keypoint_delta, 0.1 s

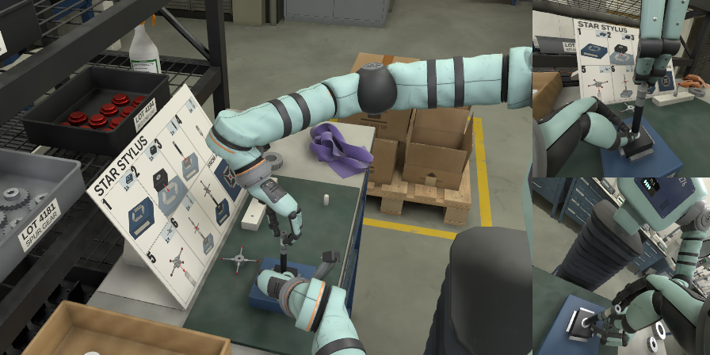R 19 626 680, 0 100 -1, 77 -1 -64, 12, tips 12 27 104, 20 52 106, 6 51 105. L 16 721 665, 20 67 72, 96 0 -28, 0, tips 15 -32 105, 14 -46 105, 5 -37 61. Base. Camera 1649, -1 59 81, 100 2 0

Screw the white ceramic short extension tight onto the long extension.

R500500499504499495493500510t500504500i500495500m500495500 L500502500500501499500501499t498501499i500498501m500500499 B500500500
